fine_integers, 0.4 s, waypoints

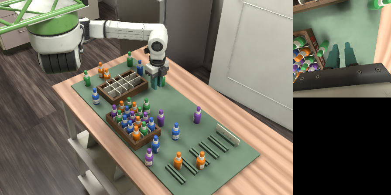R 742 36 124, 0 0 -100, 100 3 0, 18. Base. Camera 62 -747 992, 46 58 -67, 78 -62 0
74232,3605,12448,-21901,-22481,-63,1810,0,0,0

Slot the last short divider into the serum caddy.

78345,-11530,12381,-21976,-22381,-54,1810,-7,10,1
